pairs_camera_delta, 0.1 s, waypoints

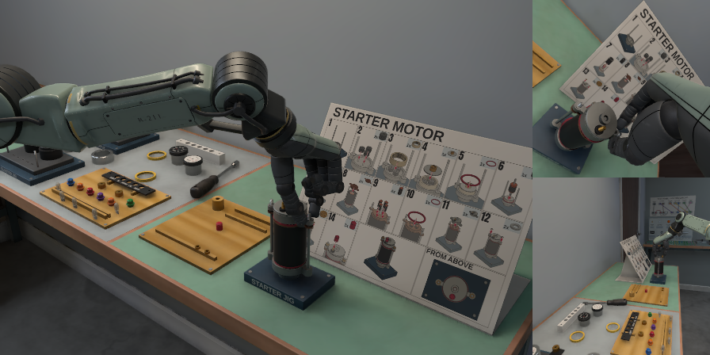R 67 55 885, 15 94 31, 66 -33 67, 5, tips 20 38 148, 21 73 149, 8 52 89, -13 48 79. Base. Camera 580, -1 -91 -42

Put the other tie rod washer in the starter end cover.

position x=-1 y=+0 z=+1 rotation rx=-0.5 ry=+0.1 rz=-0.8 grip=+3 thumb thumb_x=+0 thumb_y=-1 thumb_z=+0 index index_x=+0 index_y=+3 index_z=+0 middle middle_x=+0 middle_y=+0 middle_z=+0 ring ring_x=+0 ring_y=+0 ring_z=+1 | base forward=+0 left=+0 turn_left=+0.0
